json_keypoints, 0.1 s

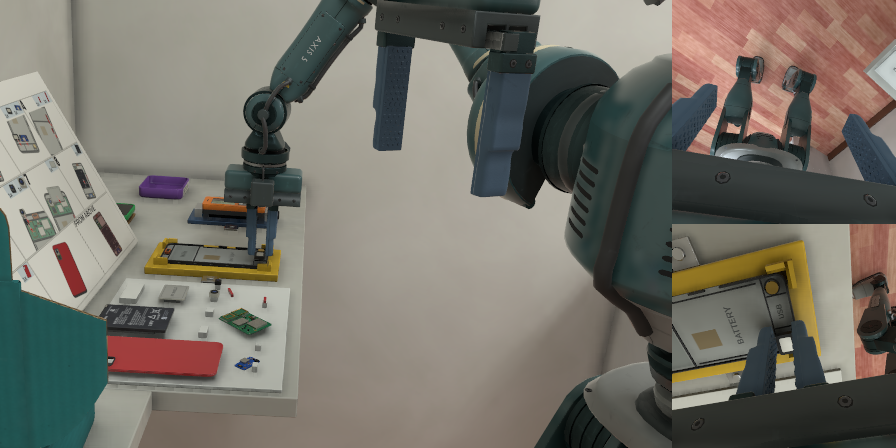R 247 -561 39, 0 -1 -100, -91 41 0, 15. L 352 8 322, 0 0 -100, 0 -100 0, 110. Camera 626 395 421, -44 -84 -31, -89 44 8
{"right": {"points": [246.9, -560.2, 159.3, 262.8, -568.1, 39.3, 230.9, -553.6, 39.2]}, "left": {"points": [352.5, 7.8, 442.3, 352.5, -57.4, 322.4, 352.4, 72.6, 322.2]}}

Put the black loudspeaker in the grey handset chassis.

{"right": {"points": [246.9, -559.3, 155.3, 261.3, -566.4, 35.3, 232.6, -553.4, 35.2]}, "left": {"points": [352.6, 7.5, 442.2, 352.6, -57.7, 322.3, 352.5, 72.3, 322.1]}}
